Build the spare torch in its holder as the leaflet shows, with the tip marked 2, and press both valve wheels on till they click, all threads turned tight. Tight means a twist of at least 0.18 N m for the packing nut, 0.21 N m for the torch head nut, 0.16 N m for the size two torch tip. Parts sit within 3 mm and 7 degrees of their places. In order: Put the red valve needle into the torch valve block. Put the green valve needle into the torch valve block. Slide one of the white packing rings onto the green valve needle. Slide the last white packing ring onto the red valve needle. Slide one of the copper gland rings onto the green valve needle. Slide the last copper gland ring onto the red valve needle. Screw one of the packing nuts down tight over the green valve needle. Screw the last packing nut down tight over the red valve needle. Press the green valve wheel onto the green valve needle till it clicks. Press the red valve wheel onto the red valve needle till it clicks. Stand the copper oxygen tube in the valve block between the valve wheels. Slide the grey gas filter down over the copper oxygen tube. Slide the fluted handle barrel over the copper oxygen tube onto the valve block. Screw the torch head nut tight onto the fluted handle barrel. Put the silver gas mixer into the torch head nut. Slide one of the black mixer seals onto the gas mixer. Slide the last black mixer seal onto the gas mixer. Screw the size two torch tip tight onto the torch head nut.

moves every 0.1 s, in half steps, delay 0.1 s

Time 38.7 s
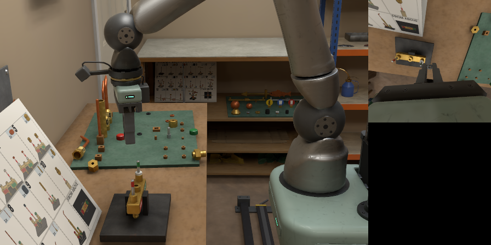C520 R471594484499600501479499598013e551501508

R509492383
R507512394
R503534431
R502548468
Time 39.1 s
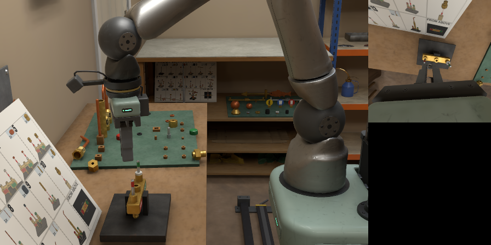C520 R472596462500600501479499598013e545503502

R502536490497500500500
R500516497
hold
R498502501
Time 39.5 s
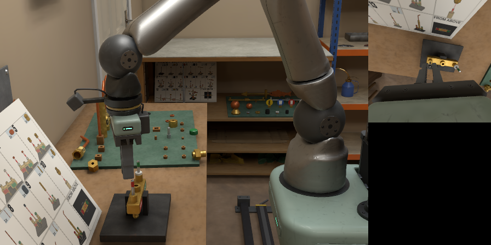C520 R472601460500600500479500598013e543504501

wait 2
R501500502
R504502502
R507504502
R508504501
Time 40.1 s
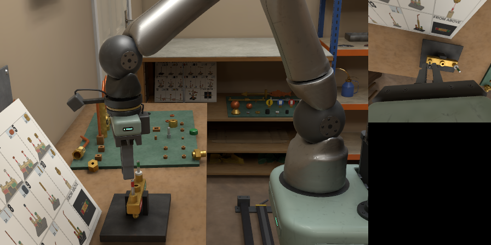C520 R473602461500600500479500598013e544504502

R508504501
R506506501
R503508500
R500510500
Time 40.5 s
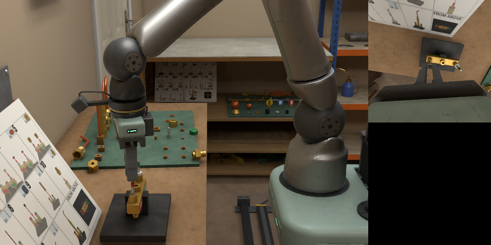C520 R474603461500600500479500598013e544504502

R500510500
R500510500
R500510500
R498510501
